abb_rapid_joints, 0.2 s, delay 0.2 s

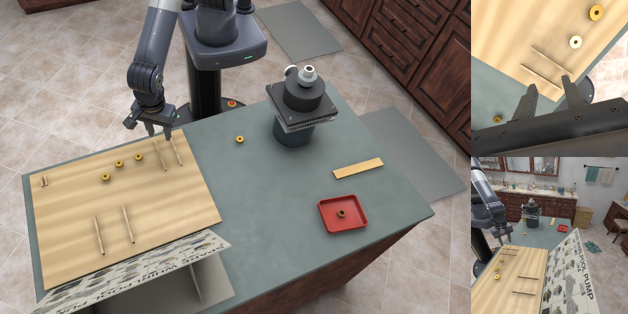R joints 36 46 77 0 57 -2, 468 -299 966, 0 1 -100, -56 -83 -1, 42. Torso joints 570. Base. Camera 1113 -318 1782, -51 21 -83, 33 94 3
MoveAbsJ [36.4,46.2,76.9,0.4,57.2,-2.3], vmax, fine, tool0;
g_MoveTo 41.8;
Set_torso [569.9];
Set_base [0.0,0.0,0.0];

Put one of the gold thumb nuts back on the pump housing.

MoveAbsJ [42.9,55.9,67.4,-0.1,56.7,-0.3], vmax, fine, tool0;
Set_base [0.0,-0.1,0.0];
